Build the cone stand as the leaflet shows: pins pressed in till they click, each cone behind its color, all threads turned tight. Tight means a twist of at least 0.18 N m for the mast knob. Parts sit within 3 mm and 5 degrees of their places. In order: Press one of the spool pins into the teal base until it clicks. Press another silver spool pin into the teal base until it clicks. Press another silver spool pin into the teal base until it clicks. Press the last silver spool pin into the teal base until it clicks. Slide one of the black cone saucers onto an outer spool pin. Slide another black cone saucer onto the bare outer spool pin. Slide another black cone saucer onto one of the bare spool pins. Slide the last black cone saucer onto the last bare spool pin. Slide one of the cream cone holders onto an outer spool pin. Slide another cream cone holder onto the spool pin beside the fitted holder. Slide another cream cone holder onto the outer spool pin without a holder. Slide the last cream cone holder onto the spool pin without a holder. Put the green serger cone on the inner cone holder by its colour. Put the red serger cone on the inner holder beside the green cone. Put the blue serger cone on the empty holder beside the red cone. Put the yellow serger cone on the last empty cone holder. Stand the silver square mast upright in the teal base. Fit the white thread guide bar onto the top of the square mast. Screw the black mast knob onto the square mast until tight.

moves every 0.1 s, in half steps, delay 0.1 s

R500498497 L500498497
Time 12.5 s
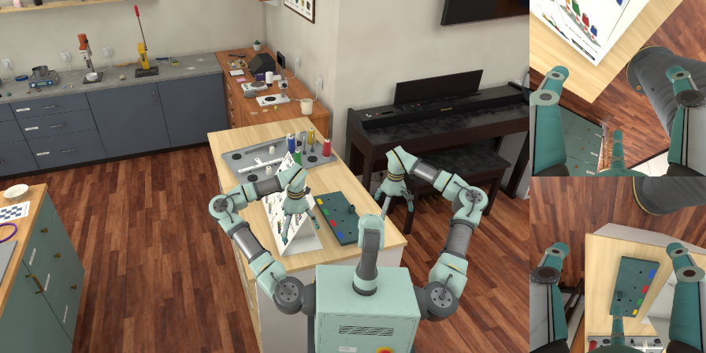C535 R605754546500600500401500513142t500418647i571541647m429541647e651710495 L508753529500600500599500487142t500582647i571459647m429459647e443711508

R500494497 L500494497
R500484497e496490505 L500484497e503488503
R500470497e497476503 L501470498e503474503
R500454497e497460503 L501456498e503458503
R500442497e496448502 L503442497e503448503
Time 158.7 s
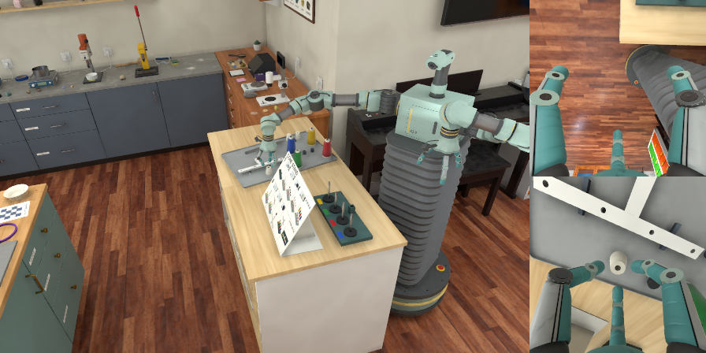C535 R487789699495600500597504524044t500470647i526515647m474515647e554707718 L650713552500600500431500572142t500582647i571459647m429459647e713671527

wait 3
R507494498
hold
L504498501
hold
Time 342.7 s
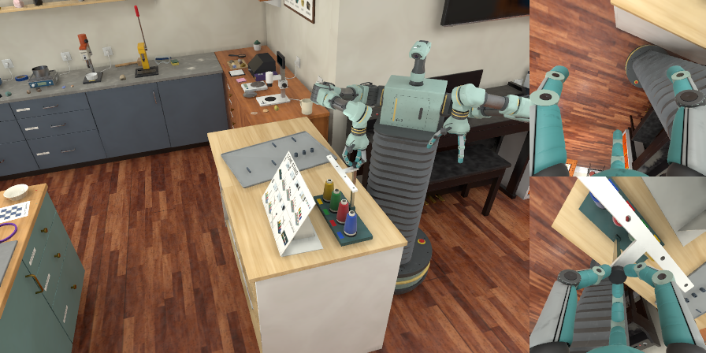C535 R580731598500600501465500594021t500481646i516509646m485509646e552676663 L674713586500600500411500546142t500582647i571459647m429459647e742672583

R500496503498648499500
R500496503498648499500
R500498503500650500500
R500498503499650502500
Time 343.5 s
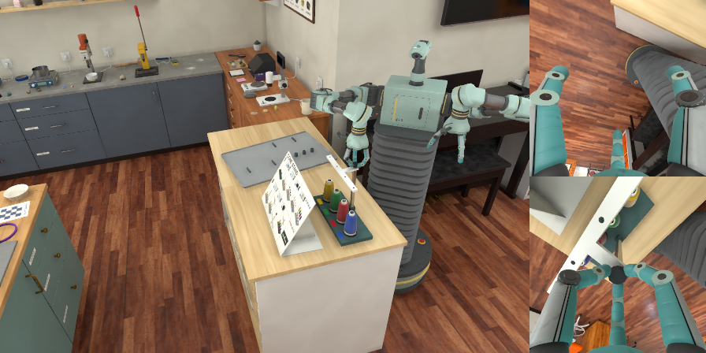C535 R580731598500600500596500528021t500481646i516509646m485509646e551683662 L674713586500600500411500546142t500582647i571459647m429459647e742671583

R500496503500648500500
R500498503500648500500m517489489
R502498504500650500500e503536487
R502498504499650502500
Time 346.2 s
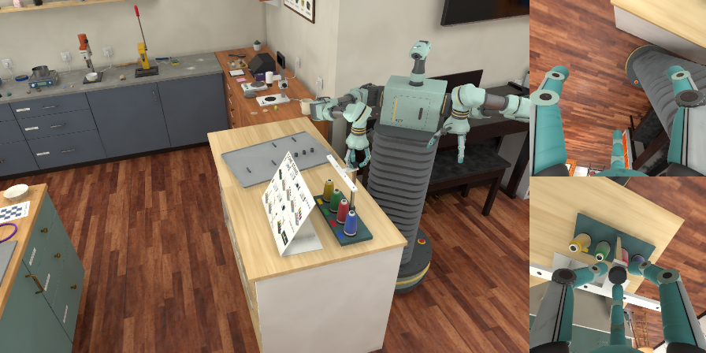C535 R580731598500600500516500401035t500475646i522513646m478513646e551692659 L674713586500600500411500546142t500582647i571459647m429459647e742672583

R500498503500354500500
R500496503500352500500
R500496503500352500500
R500496503500352500500
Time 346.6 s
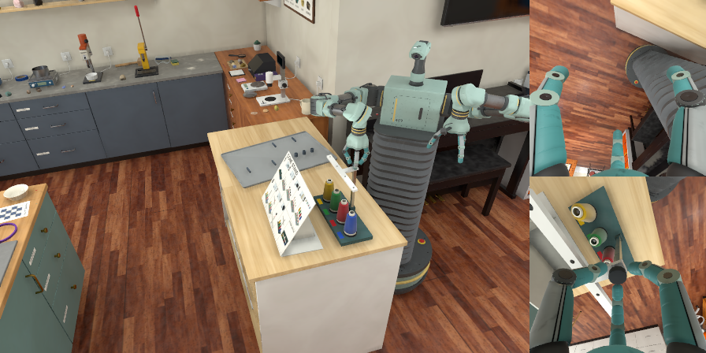C535 R580731598500600500581500441035t500474646i522513646m478513646e551687661 L674713586500600500411500546142t500582647i571459647m429459647e742672583

R500498503500352500500
R500498503500350500500
R500498503500350500500e504484501
R500498503500352500500
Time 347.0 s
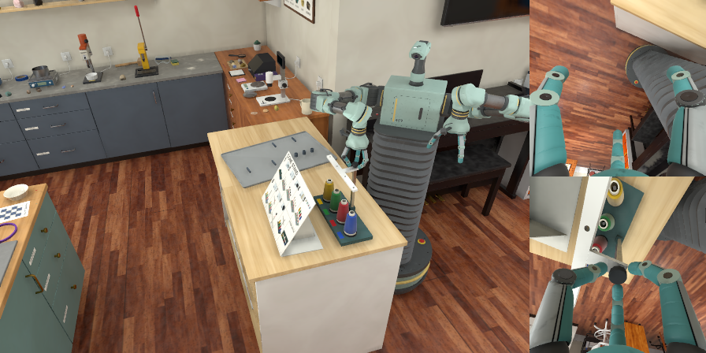C535 R580731598500600500598500519035t500474646i522513646m478513646e551683662 L674713586500600500411500546142t500582647i571459647m429459647e742672583

R500498503500352500500
R500496503500352500500
R500496503500350500500
R502496504500350500500
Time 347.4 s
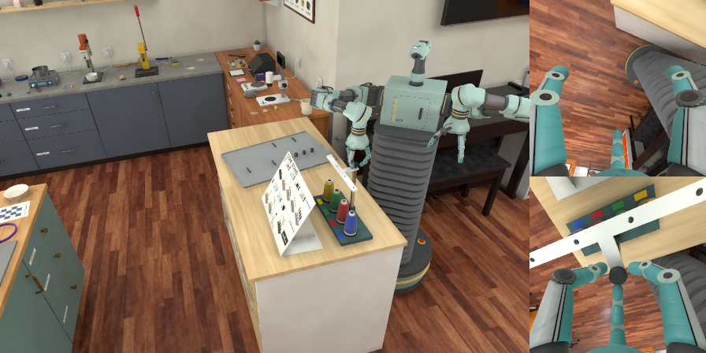C535 R580731598500600500553500585035t500474646i522513646m478513646e551680663 L674713586500600500411500546142t500582647i571459647m429459647e742672583

R502498504500350500500
R500498503500352500500
R500498503500352500500
R500498503500352500500
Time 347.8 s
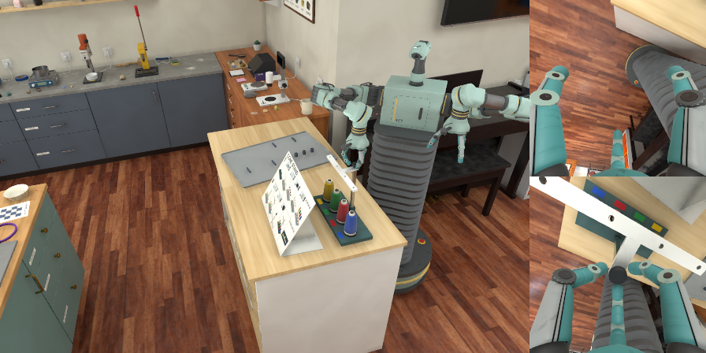C535 R580731598500600500474500597035t500474646i522513646m478513646e552676663 L674713586500600500411500546142t500582647i571459647m429459647e742672583

R500498503500350500500
R500496503500350500500
R500498503500350500500
R500496503500352500500
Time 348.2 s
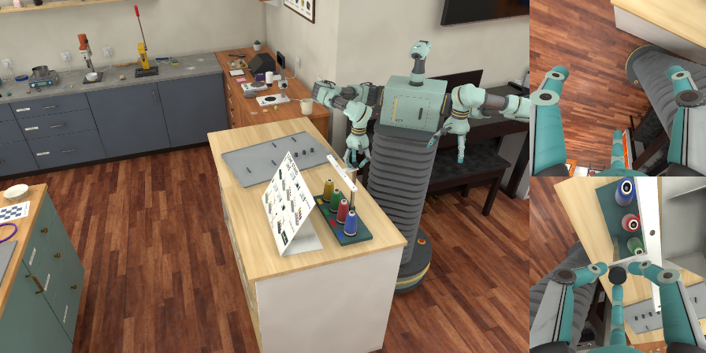C535 R580731598500600500412500547035t500474646i522513646m478513646e553673664 L674713586500600500411500546142t500582647i571459647m429459647e742672583

R502498504500352500500
R502498504500352500500
R500498503500350500500
R500496503500358500500
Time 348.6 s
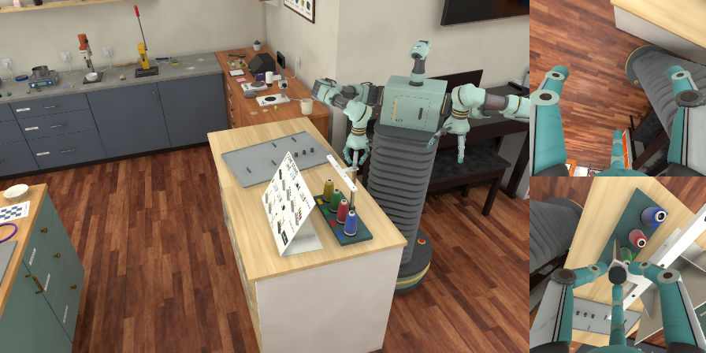C535 R580731598500600500405500468035t500474646i522513646m478513646e554671664 L674713586500600500411500546142t500582647i571459647m429459647e742672583

R500498503500396500500
hold
hold
R500498503500492500500t500503500i497498500m503498500
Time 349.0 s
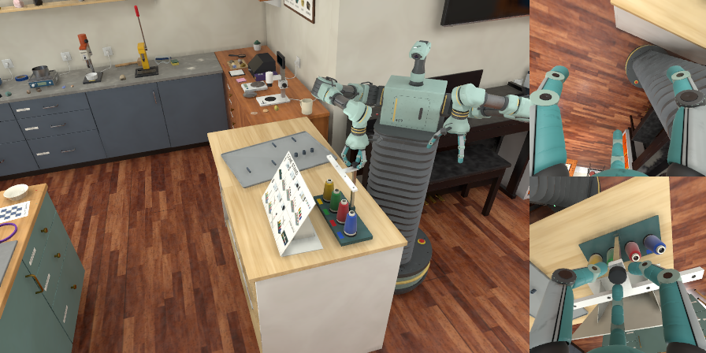C535 R580731598500600500442500418035t500474646i522513646m478513646e554670665 L674713586500600500411500546142t500582647i571459647m429459647e742672583

Rt500504500m504498500
Rt500504500i496498500m504498500
Rt500504500i496498500m504498500
Rt500504500i496498500m504498500
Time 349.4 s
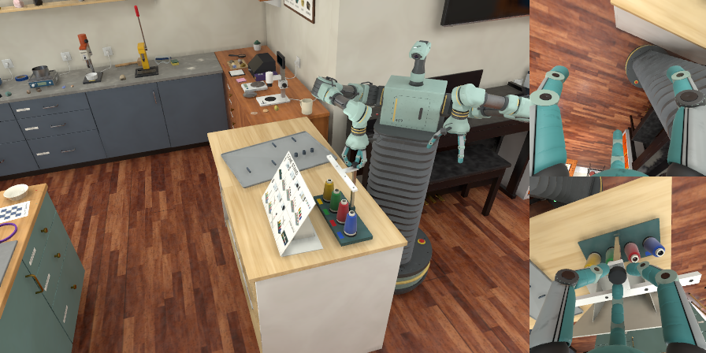C535 R580731598500600500445500416028t500478646i520511646m481511646e554670665 L674713586500600500411500546142t500582647i571459647m429459647e742672583

Rt500504500i496498500m504498500
Rt500502499i496498498m504498498
Rt500508496i489493494m512493494
Rt500514493i482489489m519489489
Rt500515492i481489488m520488488
R500496503500508500500i481489489
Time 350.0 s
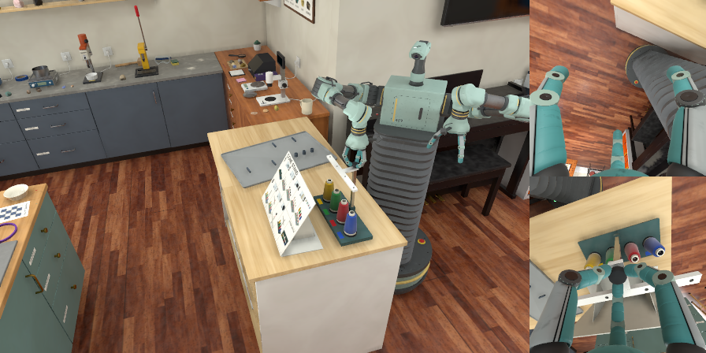C535 R580731598500600500445500416021t500481646i516509646m484509646e554670665 L674713586500600500411500546142t500582647i571459647m429459647e742672583

R502496504500544500500m518489489
R502496504500588500500t500514493
R500496503500624500500
R500496503500640500500e496518492
